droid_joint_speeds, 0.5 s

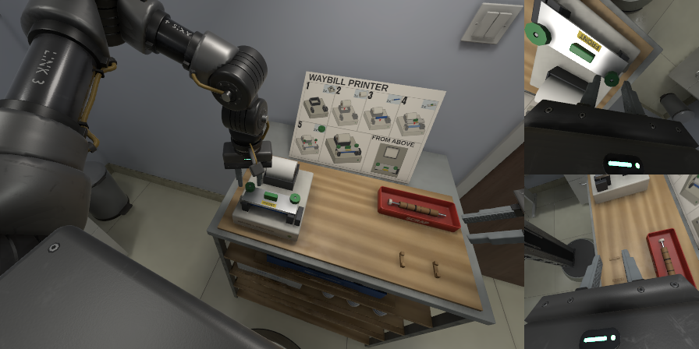R joints 103 57 -108 103 -48 38 -128, 498 -247 200, -9 70 -71, 99 13 0, 36. L joints 117 31 -125 121 -61 9 -156, 456 233 140, 0 0 -100, -48 88 0, 38. Torso joints 733. Base. Camera 122 34 606, 60 29 -75, 44 -90 0

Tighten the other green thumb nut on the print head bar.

[0.00, 0.00, 0.00, -0.01, 0.00, 0.01, -0.01, 0.67, 0.38, 0.34, -0.04, 0.26, -0.14, 0.22, -0.11, 0.65, 0.000, 0.000, 0.000, 0.000]
